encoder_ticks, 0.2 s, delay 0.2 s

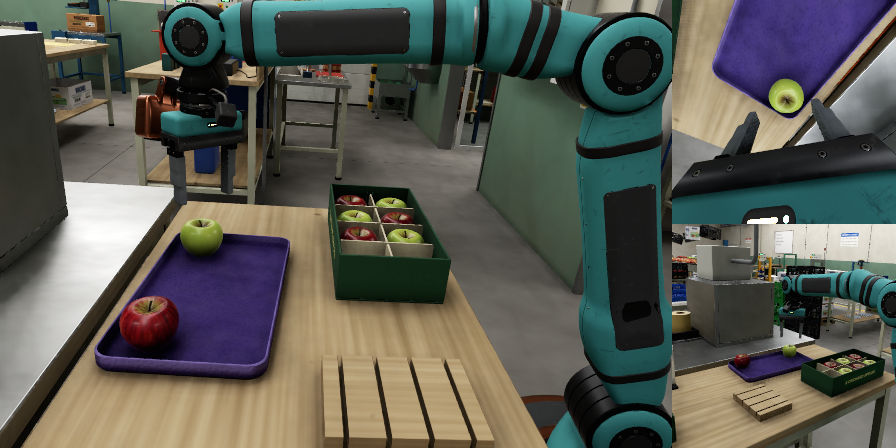R joints 4 12 84 0 84 37, 781 -51 973, 0 0 -100, 66 75 0, 73. Camera 591 675 1238, -2 -92 -39, -100 -1 8
2095,2184,3003,2050,3002,2470,73

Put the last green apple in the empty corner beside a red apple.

2095,2189,3004,2051,2993,2470,73
